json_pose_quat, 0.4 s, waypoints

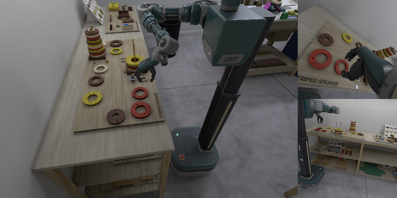R 406 28 1031, 1 -1 -100, 99 -12 2, 42, tips 15 18 124, 23 75 126, 6 76 125, -10 40 66, -21 39 60. Base. Camera 424 720 1584, -3 -70 -71, -100 6 -1
{"arm": {"position": [0.406, 0.028, 1.031], "rotation": [0.009, 0.749, 0.662, 0.002], "gripper": 0.042, "thumb": [0.015, 0.018, 0.124], "index": [0.023, 0.075, 0.126], "middle": [0.006, 0.076, 0.125], "ring": [-0.010, 0.040, 0.066], "little": [-0.021, 0.039, 0.060]}, "base": [0.000, 0.000, 0.000]}

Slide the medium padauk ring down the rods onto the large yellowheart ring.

{"arm": {"position": [0.400, 0.113, 0.927], "rotation": [0.006, 0.712, 0.703, 0.005], "index": [0.024, 0.075, 0.125], "middle": [0.006, 0.075, 0.125], "ring": [-0.010, 0.041, 0.066], "little": [-0.020, 0.039, 0.059]}}
